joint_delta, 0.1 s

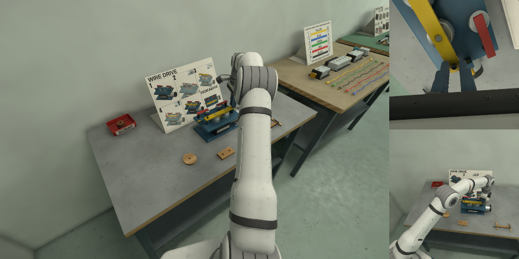R joints 21 51 59 0 70 70, 712 -250 139, 1 0 -100, 100 -2 1, 16. Torso joints 480. Base. Camera 4 130 696, 70 -18 -69, -24 -97 0

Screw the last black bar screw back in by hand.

R501501498502502193500
